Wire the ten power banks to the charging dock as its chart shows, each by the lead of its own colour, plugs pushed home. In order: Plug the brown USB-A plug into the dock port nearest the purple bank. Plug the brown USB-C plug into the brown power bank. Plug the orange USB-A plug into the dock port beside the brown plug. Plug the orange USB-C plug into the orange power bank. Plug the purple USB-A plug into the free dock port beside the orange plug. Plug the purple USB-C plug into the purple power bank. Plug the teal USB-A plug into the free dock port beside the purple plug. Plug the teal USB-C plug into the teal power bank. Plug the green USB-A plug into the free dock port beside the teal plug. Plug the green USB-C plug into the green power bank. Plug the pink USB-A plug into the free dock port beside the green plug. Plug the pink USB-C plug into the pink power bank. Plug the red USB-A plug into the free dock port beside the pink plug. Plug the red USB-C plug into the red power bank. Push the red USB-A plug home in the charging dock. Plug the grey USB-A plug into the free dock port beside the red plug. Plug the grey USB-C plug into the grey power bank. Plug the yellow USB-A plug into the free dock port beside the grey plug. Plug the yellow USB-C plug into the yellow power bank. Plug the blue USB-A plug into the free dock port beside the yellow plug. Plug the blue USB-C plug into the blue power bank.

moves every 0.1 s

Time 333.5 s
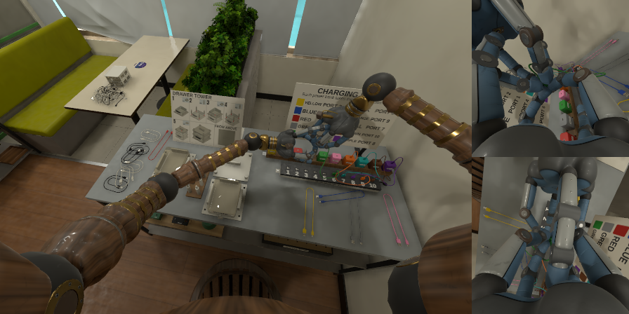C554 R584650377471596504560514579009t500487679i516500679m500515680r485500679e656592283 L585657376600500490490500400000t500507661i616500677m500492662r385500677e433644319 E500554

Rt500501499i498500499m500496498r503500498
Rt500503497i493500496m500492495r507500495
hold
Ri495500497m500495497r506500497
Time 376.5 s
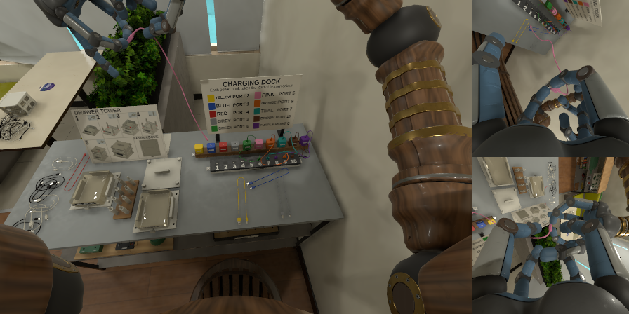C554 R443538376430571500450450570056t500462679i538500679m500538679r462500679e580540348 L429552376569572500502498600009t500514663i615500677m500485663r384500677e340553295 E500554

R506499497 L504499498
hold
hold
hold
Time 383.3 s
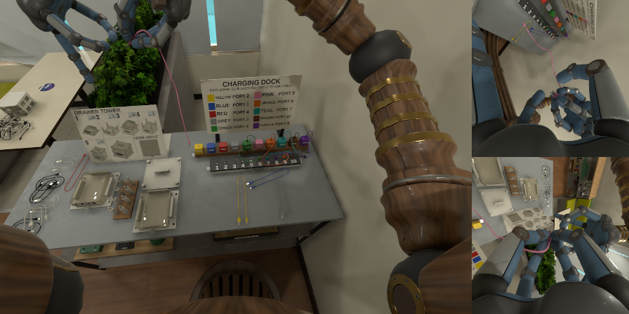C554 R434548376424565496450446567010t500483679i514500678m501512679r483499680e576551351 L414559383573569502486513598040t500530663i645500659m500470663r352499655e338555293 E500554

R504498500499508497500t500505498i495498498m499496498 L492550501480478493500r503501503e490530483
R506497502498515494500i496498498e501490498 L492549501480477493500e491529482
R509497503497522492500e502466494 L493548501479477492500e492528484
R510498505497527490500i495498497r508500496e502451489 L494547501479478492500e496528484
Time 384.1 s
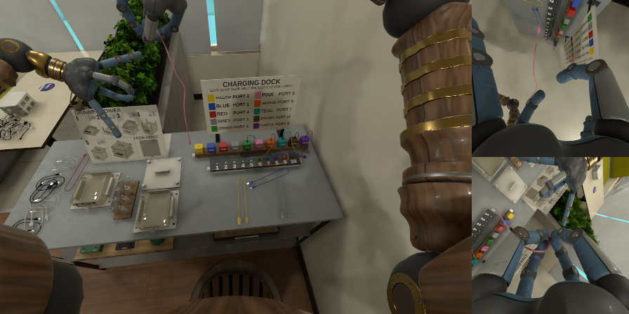C554 R441548383449579534494458590010t500483679i514500679m502512680r484499679e576524345 L409598386584553512449571548040t500530663i645500659m500470663r354500658e332580276 E500554

R509499507502531496500e471500504 L498543499477482489500e501526488
R509499507503531497500e468502504 L499541499477483488500e502525490
R510499506505531499500e470495500 L499540498477484487500e504525491
R509500505506531500500e471486496 L500538497476486487500e505525493
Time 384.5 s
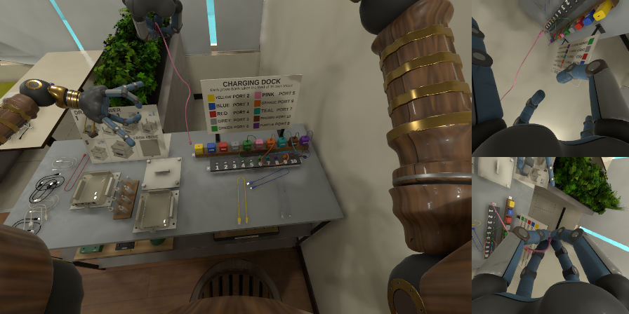C554 R446548387476578558539453579009t500483679i514500679m502512680r484499679e565522345 L408619386590540518460592500040t500530663i645500659m500470663r354500658e332591269 E500554

R509499504508530500500e471483494 L502536496476487486500
R509499504508527501500e471486494 L503535496475488485500e511538495
R506500503506520501500e476492496 L504534496474490485500e515542497
R504501503504513500500e481496498 L506532495474492484500e518544499
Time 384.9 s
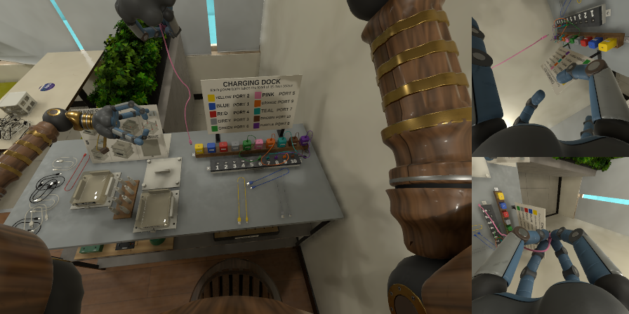C554 R450547391498572570564447556009t500483679i514500679m502512680r484499679e556516343 L409634385594526521485590459040t500530663i645500659m500470663r354500658e337606266 E500554

R504500502502507500500 L508530495474494483500e522545500
R503499499501502500500t500504498i494498497m498496498r507499497 L509528494474496483500e524543502
Ri495498497r506499497 L510524494473498483500e525539506
L511522493473501483500e527537508
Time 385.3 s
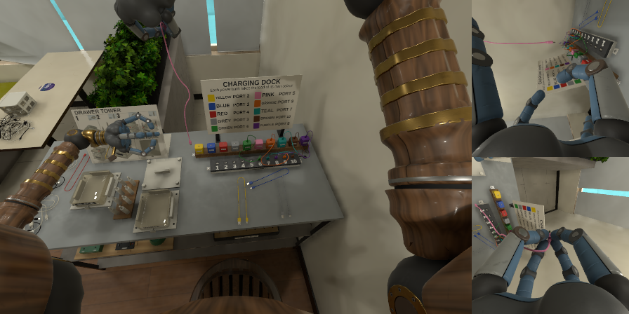C554 R450547391500571571566446553010t500483679i514500678m502512680r484499679e553515342 L412645382598508519509566425040t500530663i645500659m500470663r354500658e346624265 E500554

L513519492474504483500e531537512
Ri495498498 L514516492474506484500e531532514
L515514492474508485500e529526517
L517511491475510485500e527521519
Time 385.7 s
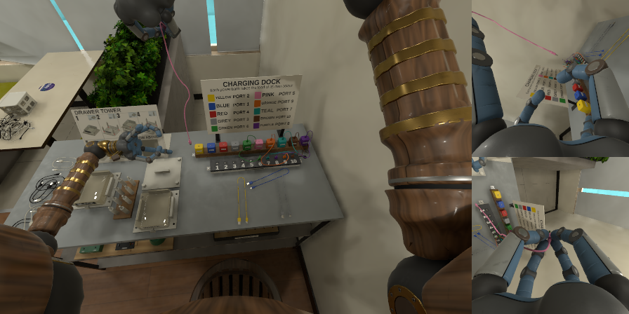C554 R450547391500571571566446553010t500483679i514500679m502512680r484499679e553515342 L418652379599490510512528405040t500530663i645500659m500470663r354500658e359639269 E500554

L519508491477511487500e525517519
L522506492480511489500
L529506494487508493500
L533505496494504496500e521516506
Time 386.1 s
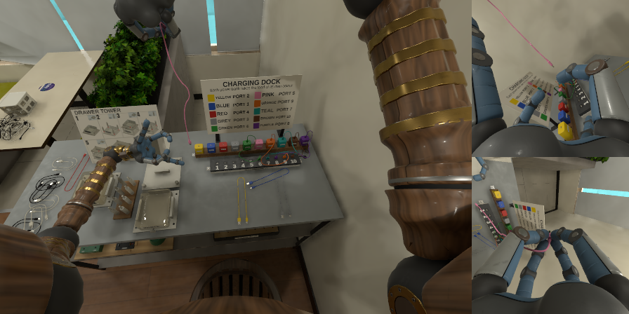C554 R450547391500571571566446553010t500483679i514500679m502512680r484499679e553515342 L428655376597477501501501400040t500530663i645500659m500470663r354500658e368645274 E500554

L528503497e520515503
L519502499499500500500
L509501499
hold
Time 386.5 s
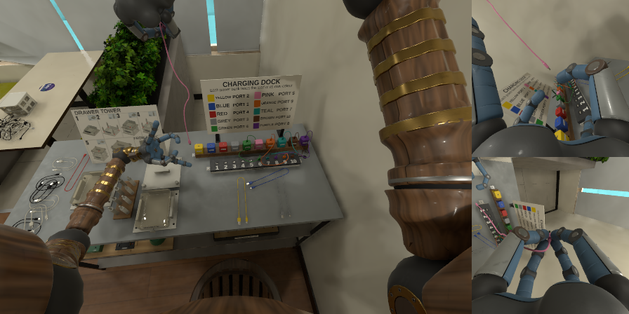C554 R450547391500571571566446553010t500483679i514500679m502512680r484499679e552515342 L435656376597476501501500400040t500530663i645500659m500470663r354500658e373650273 E500554

hold
hold
hold
hold
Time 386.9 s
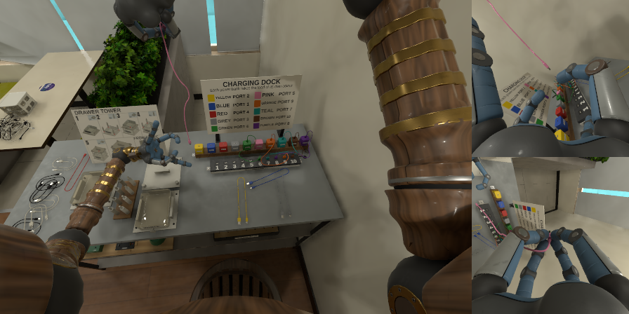C554 R450547391500571571565446553010t500483679i514500679m502512680r484499679e553515342 L435656376597476501501500400040t500530663i645500659m500470663r354500658e373650273 E500554

R502499498
hold
hold
L511495497500498501500t500495500m500505500
L521490496499495503500
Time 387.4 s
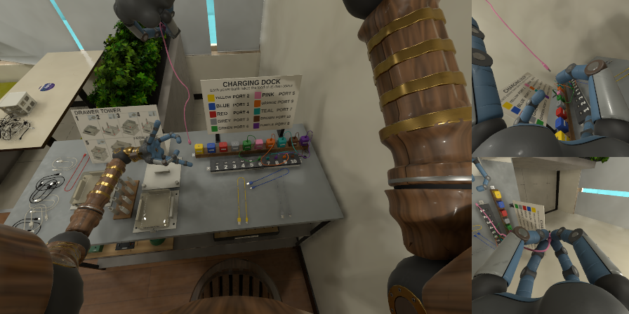C554 R450548391500571571565446553010t500483679i514500679m502512680r484499679e553515342 L437656376597477502502500400038t500529663i645500659m500471663r354500658e374651272 E500554

L529488495498494504500t500495500m500505500
L531488496498495503500t500495500m500505500e505508484
L527492498499497502500t500495500m500505500e504505493
L518495500t500495500m500505500e503502500
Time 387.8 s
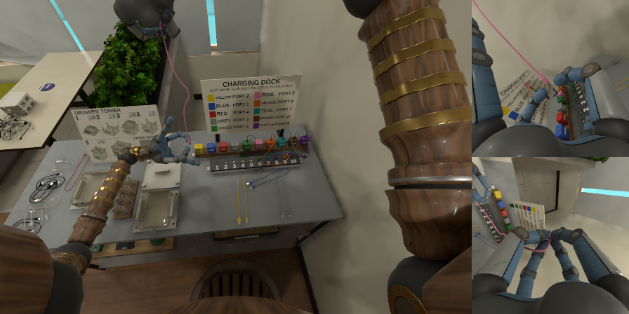C554 R450547391500571571566446553010t500483679i514500679m502512680r484499679e552515343 L449651375598482509509498400023t500521663i645500659m500478663r354500658e375654265 E500554

L510498500t500495500m500505500e502501503
Lt500495500m500505500e501500503
Lt500495500m500505500
Lt500495500m500505500
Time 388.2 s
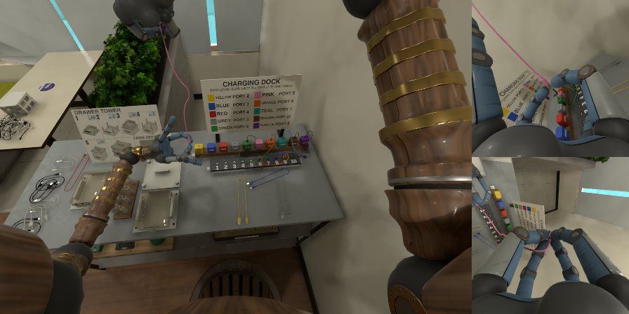C554 R450547391500571571565446553010t500483679i514500679m502512680r484499679e553515342 L451651375598482509509498400011t500515663i645500659m500484663r354500658e376655264 E500554

Lt500495500m500506500
L501499499t500495500m500506500
Lt500495500m500506500
Lt500495500m500506500
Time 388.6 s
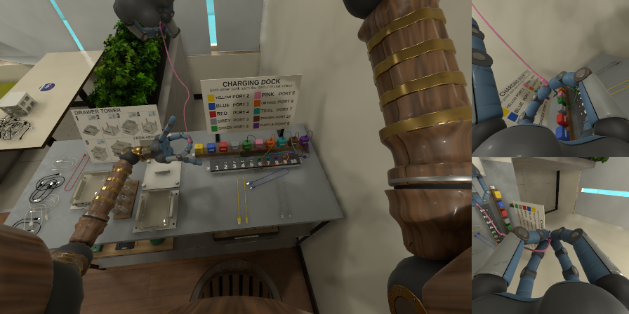C554 R450547391500571571566446553010t500483679i514500679m502512680r484499679e552515342 L451651375598481509509498400000t500509664i645500659m500489664r354500658e376655265 E500554

Lt500498498i501500499m500504497
Lt500495494i498500502m500510491r504500503
Lt500491490i494500505m500516484r507500506
Lt500490490i491500507m500517485r508500506
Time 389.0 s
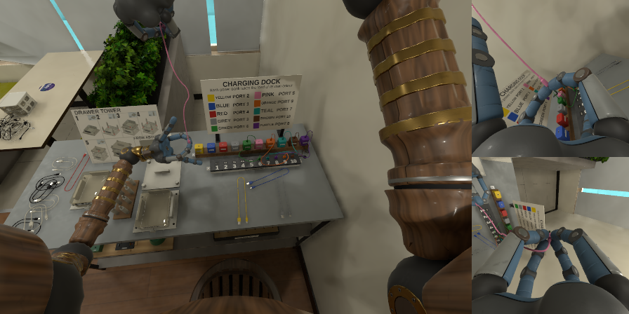C554 R450547391500571571565446553010t500483679i514500679m502512680r484499679e553515342 L451651375598481509509498400000t500508662i642500661m500491662r358500661e376655265 E500554

Lt500490492i491500507m500516487r508500506
Lt500493496i493500505m500511493r508500506
Lt500496498i497500502m500507496r508500505
Li499500501m500507495r508500505 B500505504
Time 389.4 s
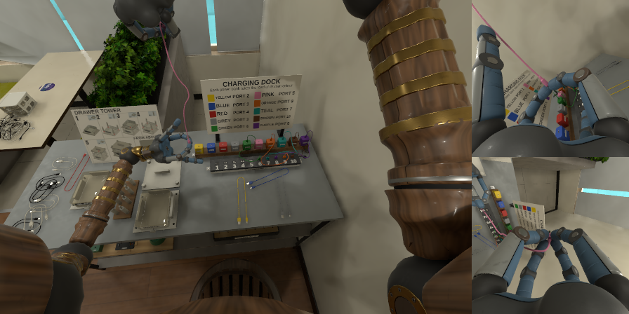C554 R450547391500571571566446553010t500483679i514500679m502512680r484499679e553515342 L451651375598482509509498400000t500508662i628500672m500491663r369500669e376655265 E500554

Lm500508494r508500505 B500514512
Lt500495496r508500505 B500525521
Lr509500505 B500535528
B500542534
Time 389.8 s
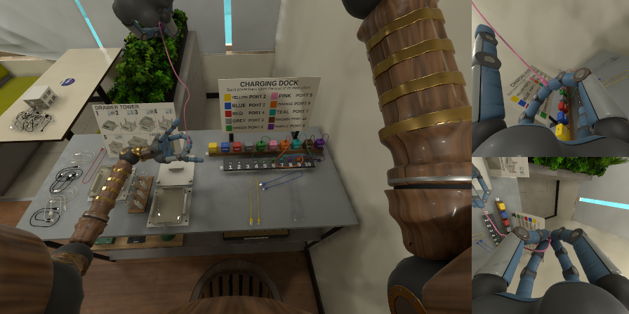C554 R449547391500571571566447553010t500483679i514500679m501512680r484499679e554515341 L450651375598482509509498400000t500508662i629500671m500491663r379500675e377655266 E500554

Lr506500503 B500547539
B499550542
Lr504500501 B499551542
B499548541
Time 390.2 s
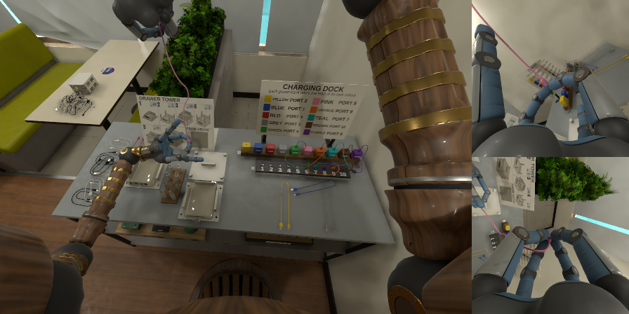C554 R449548391500571571565446553010t500483679i514500679m501512680r484499679e553515342 L450651375598481509509498400000t500508662i629500671m500491663r383500677e377655264 E500554

B499544538
B499539533
B500531526
B500521518
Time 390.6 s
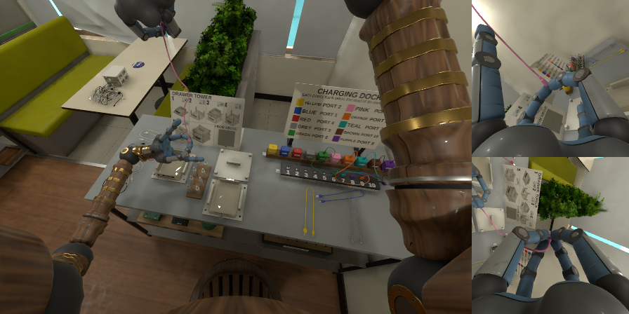C554 R451547391501571571565446553010t500483679i514500679m502512680r484498679e557515342 L452651375598481509509498400000t500508662i629500671m500491663r385500677e380655265 E500554

B500511510
hold
hold
hold
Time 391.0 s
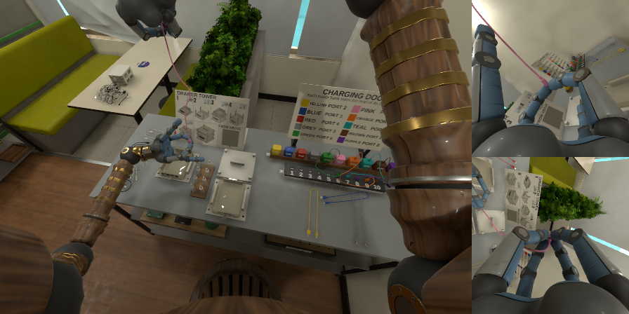C554 R451547391500571571566446553010t500483679i514500679m501512680r484498679e553515342 L451651375598482509509498400000t500508662i629500671m500491663r385500677e376655265 E500554

hold
hold
hold
hold
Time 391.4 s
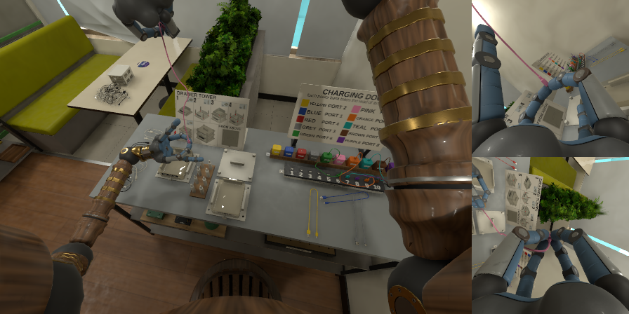C554 R449547391501571571565446553010t500483679i514500679m501512680r484498679e553515342 L450651375598481509509498400000t500508662i629500671m500491663r385500677e377655265 E500554

hold
R505500498
R511506499500500501500
R519514500499501502500
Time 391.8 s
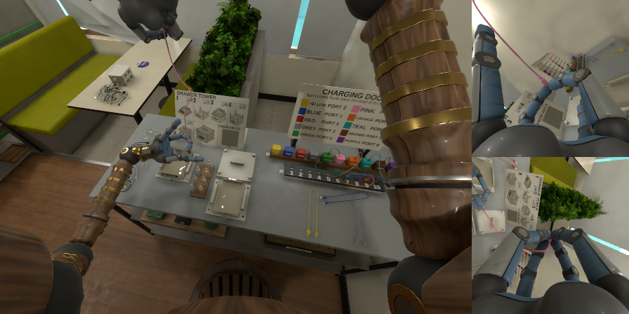C554 R451549391500571571566447553010t500483679i514500679m501512680r484498679e554516343 L451651375598482509509498400000t500508662i629500671m500491663r385500677e376655265 E500554

R534525501498501504500e536517507 L507499498
R547535501498501505500e551522507 L517499497500501501500
R555540501497501505500e557527505 L530499495
R556541501496501505500e557529501 L540499493500501502500
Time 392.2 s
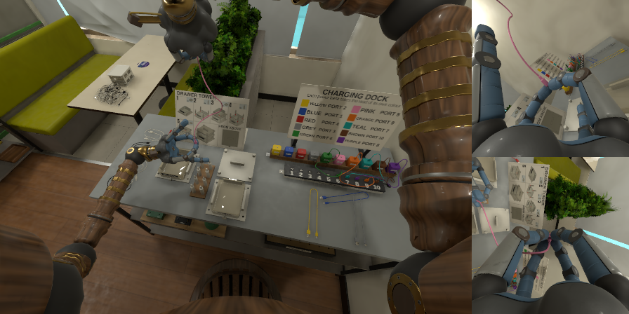C554 R472565392496573568570453554010t500483679i514500679m501512680r484498679e575524345 L460651374598483508508498400000t500508662i629500671m500491663r385500677e378656265 E500554

R555541499495502504500r508500496 L545499492500502502500
R553540498495502503500i494498497m499496498 L544498492501502502500m500509493
R552540499495501503500i495498497e554533489 L544499492501502502500i499500500m500508494e509504508
R552540498495501503500r507500496e555532484 L545499492500502502500t500494495m500510492e508502509
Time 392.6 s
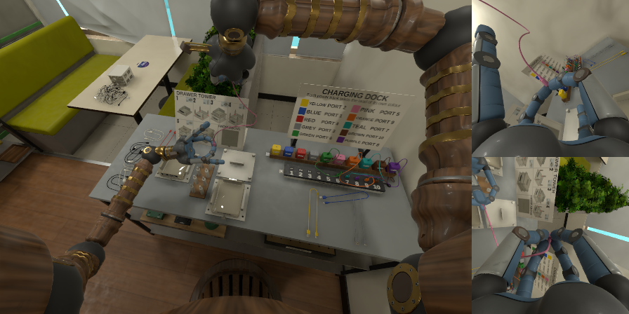C554 R494583392493577564574461555010t500483679i514500679m502512680r484499679e600538342 L479651371599486505505499400000t500508662i628500671m500491663r385500677e382658266 E500554

R554540497495501503500e554533480 L545498492500502502500i499500501m500509493e509502510
R555541497494501503500e553534476 L546498492500502502500t500493495i495500503m500511492e511503511
R555541496493501502500r507500497e550534472 L546498492500501502500t500492494m500513490e511503512
R554541495493501502500e547533469 L546499492501501502500t500491493i498500501m500514489e512502513
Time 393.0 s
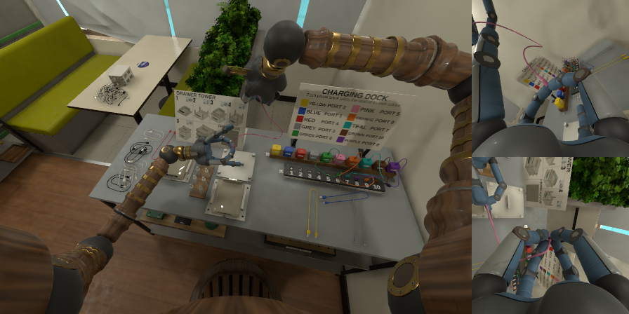C554 R518602391491582557576469557010t500483679i514500678m502512680r484499679e623552331 L498651368599488502502499400000t500508662i624500674m500491662r385500677e386660270 E500554

R553540495493501501500e544531466 L545499492501502502500t500490492i499500500m500516487e513501515
R554540495493501501500e540529464 L544499492500502502500t500489491i499500500m500518485e513501517
R553540494492501501500e537527462 L544499492500501502500i497500501e513500517
R553540493492501500500r508500496e532524462 L544499492500501502500i496500502e514499518
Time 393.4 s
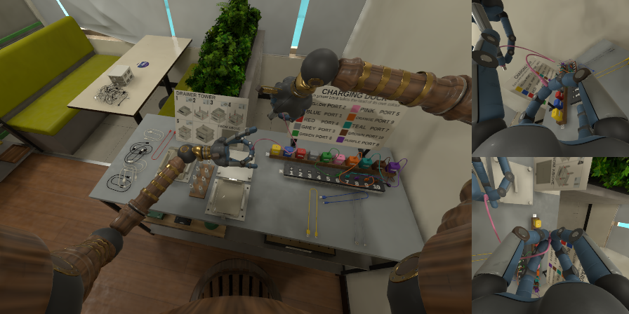C554 R541620388490587548577477559010t500483679i514500678m502512680r484499679e641565315 L518651365600491498498499400000t500507662i622500674m500491662r385500677e391660277 E500554

R552539493492501500500t500505498i494498497e528521464 L544499492500501502500i495500502e515499520
R551539492492501500500i493498497e524519465 L544499492500501502500e516499521
R551538492491501499500t500505497r509500495e520517467 L543498492500501502500i496500501e517497522
R551538492491501499500e516515470 L543499493501501502500e518496523
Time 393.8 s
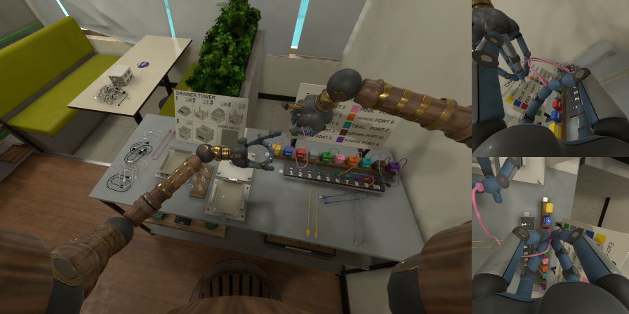C554 R561636386490592538578483561010t500483679i514500679m502512680r484499679e653574298 L535650363600494496496499400000t500507662i617500676m500491662r385500677e398659286 E500554

R551539491491501498500e513512473 L543499493501501502500e520496524
R551539490491501498500e511511476 L543499493500501502500e521495524
R551538490490501498500e508509480 L543499492500501502500e522493525
R551538490490501497500e506508484 L543498492500501502500e523493525
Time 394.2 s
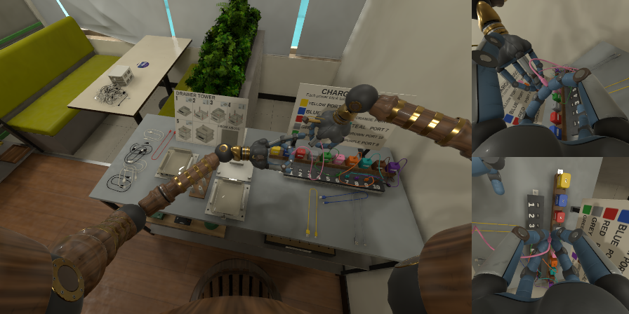C554 R587656381493597523578491562010t500483678i514500679m502512680r484499679e658579286 L558651359600498492492500400000t500507662i616500676m500491662r385500677e406657296 E500554

R551538489490501497500e504508488 L542499493500501502500e525493524
R552539488490502496500e502508491 L539498494501501501500e525492522
R551539488489502496500e500508496 L529499495501501501500
R547538488490501496500e498510500 L518499496500500501500
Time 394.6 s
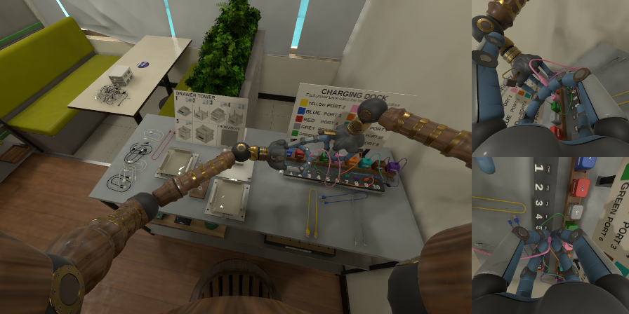C554 R610674376497600507579498561010t500483678i514500679m502512680r484499679e659582280 L573651357599500489489500401000t500507662i616500676m500491662r385500677e415654305 E500554

R536536491492501497500e497510503 L507499499
R523535494495501497500 L501498499t500490492i499500501m500516487r500500501
R510533496 Lt500494496i498500501m500510493r501500501
R501530498 Lt500495497m500508495
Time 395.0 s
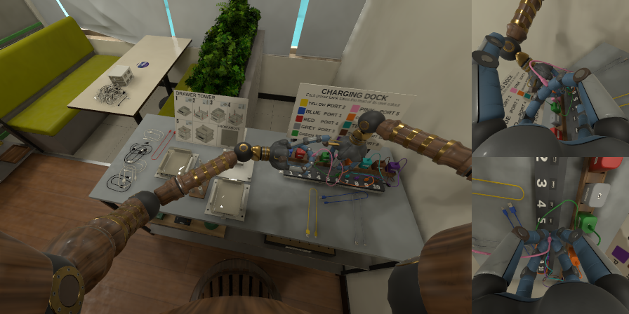C554 R619690373500600500580500561010t500483678i514500679m502512680r484499679e658588280 L574650357600500490490500400000t500508662i615500677m500491663r385500677e416653306 E500554

R498522499 Li499500500r501500500
R498513499e496507505 Lt500495496m500508494
R499506499i494498497r507499497 Li501500500r499500500
Rt500504498i495498497r506500497
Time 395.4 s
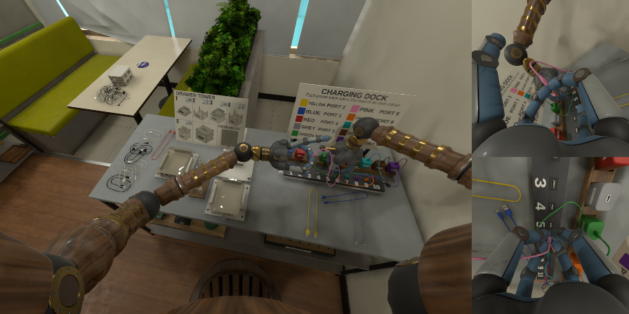C554 R619696373500600500580499561010t500483678i514500679m502512680r484499679e657592281 L574650357600500490490500400000t500508663i614500677m500491663r385500677e416653306 E500554

hold
hold
hold
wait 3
R498499499
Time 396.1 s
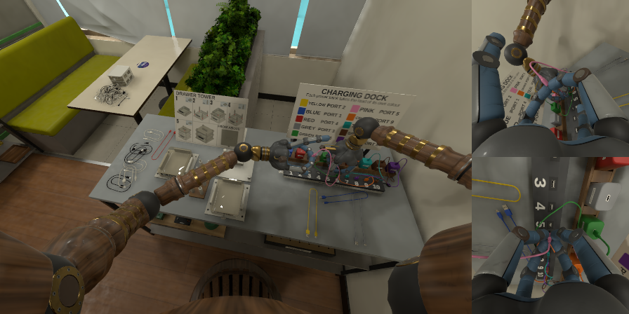C554 R619696373501600501580499561010t500483679i514500679m502512680r484499679e657592281 L574650357600500490490500400000t500508663i615500677m500491663r385500677e417653306 E500554

R497499499 L497499498
R495498500 L495499499
hold
hold
